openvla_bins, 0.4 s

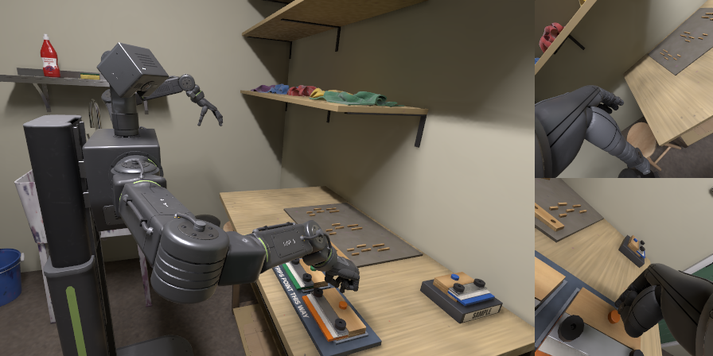R 188 281 715, 8 94 34, 97 -15 18, 0, tips 17 37 67, 14 40 105, 5 36 63, -9 34 56, -18 32 51. L -263 -249 1310, -6 95 31, -92 7 -39, 81, tips 13 10 103, 18 -89 104, 3 -90 105, -11 -90 102, -24 -88 86. Base. Camera 559, 6 -95 -31

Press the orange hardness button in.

129 137 127 127 129 128 0 128 128 128 128 128 128 128 128 128 128 128 128 128 128 128 128 128 128 128 128 128 255 128 128 128 128 128 128 128 128 128 128 128 128 128 128 128 128 128 128
